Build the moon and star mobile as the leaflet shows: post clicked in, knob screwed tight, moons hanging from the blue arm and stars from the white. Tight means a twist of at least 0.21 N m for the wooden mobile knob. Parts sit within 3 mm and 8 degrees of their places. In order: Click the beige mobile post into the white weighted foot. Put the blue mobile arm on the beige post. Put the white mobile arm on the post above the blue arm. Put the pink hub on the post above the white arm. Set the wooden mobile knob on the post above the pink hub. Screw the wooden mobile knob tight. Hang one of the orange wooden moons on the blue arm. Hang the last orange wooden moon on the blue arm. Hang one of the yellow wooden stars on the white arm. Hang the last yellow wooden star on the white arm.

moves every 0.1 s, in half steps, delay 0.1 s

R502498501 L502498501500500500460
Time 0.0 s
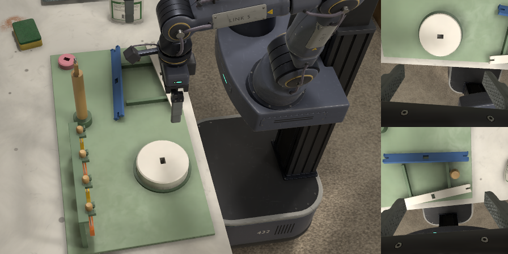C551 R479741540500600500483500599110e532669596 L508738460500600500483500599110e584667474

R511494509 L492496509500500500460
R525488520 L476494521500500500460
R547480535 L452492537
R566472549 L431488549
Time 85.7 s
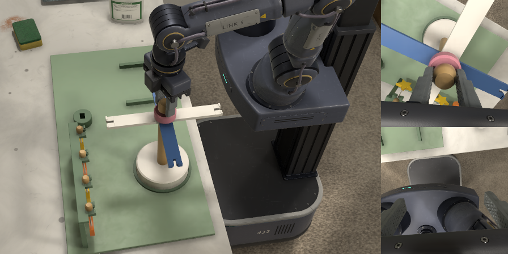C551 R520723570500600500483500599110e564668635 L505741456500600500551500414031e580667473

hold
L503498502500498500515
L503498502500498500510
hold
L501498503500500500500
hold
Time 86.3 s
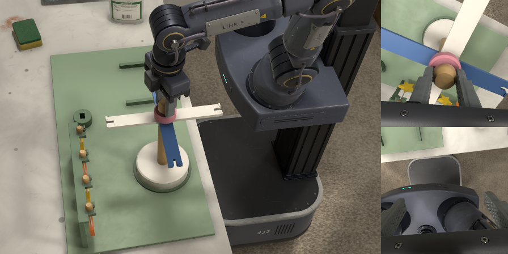C551 R520723570500600500483500599110e564668635 L505741456500600500550500414042e580667473

hold
L503500499500492500500
L503500499500458500500
L502498501500420500500
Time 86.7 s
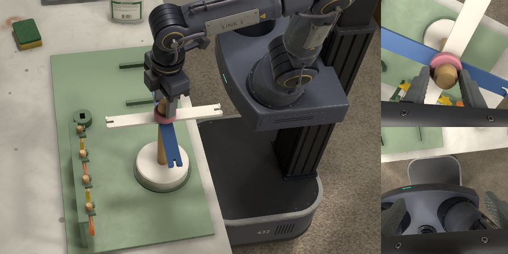C551 R520723570500600500483500599110e564668635 L505741456500600500555500416041e580667473

L502498501500398500500
L502498501500394500500
L502498501500394500500
L502498501500394500500
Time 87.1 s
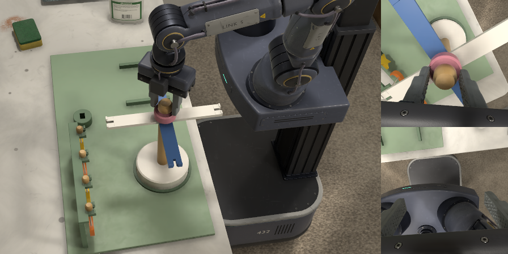C551 R520723570500600500483500599110e564668635 L505741456500600500597500474041e579667474

L502498501500394500500
L502498501500398500500
L502498501500394500500
L502500501500394500500
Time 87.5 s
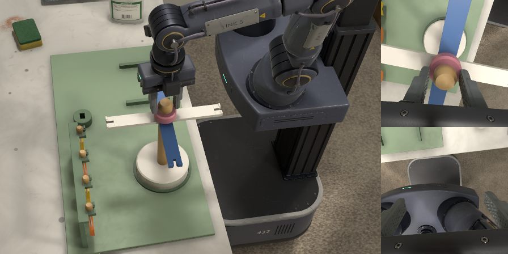C551 R520723570500600500483500599110e564668634 L505741456500600500587500550041e579667474

L502500501500396500500
L503498502500396500500
L503498499500396500500
L503498499500396500500
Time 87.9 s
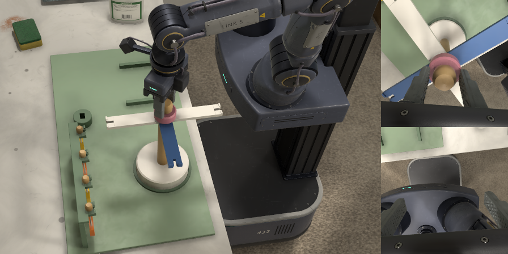C551 R520723570500600500483500599110e564668634 L505741456500600500527500596041e579667474

L502498501500396500500e498498508
L502498501500394500500
L501498503500400500500
L502500501500402500500
